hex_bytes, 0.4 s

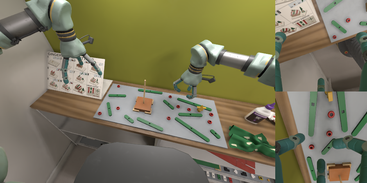R 262 455 426, 0 100 0, -75 -1 -66, 56, tips 0 -45 146, 27 16 134, -27 16 134. L -257 314 430, 0 100 0, 99 0 -11, 142, tips 0 82 147, 71 -41 147, -71 -41 147. Base. Camera 567, 0 72 69, 100 0 0

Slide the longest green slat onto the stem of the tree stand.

81B749A5881D8034D5C0C8008A37D27B37D67DD84D7D67DE800800800800800800000800800800800800800800800800800800800
